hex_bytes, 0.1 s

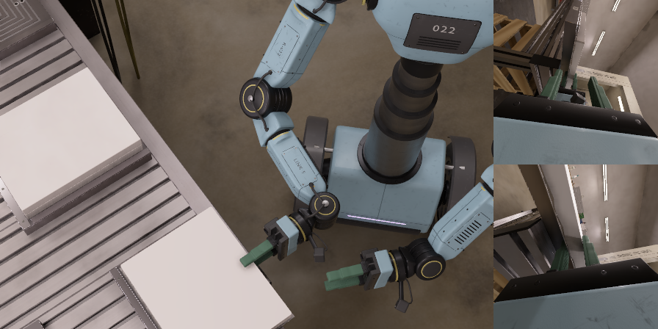R -16 1556 541, -81 -1 -58, 0 -100 1, 25. L 164 1554 501, -97 0 -23, 0 -100 0, 50. Camera 1568, -1 89 45, 100 1 0

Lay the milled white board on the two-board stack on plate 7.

7F6801765800800800FEB8027FC8048008008008BA
